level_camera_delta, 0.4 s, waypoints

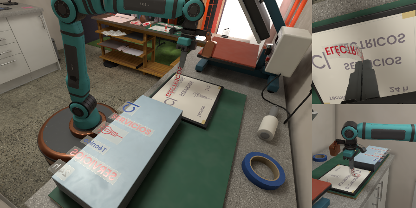R 139 341 726, -8 98 -16, 48 18 86, 0. Camera 474, 3 63 78, 100 -5 0

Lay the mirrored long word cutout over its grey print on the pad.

R521548539500500500501
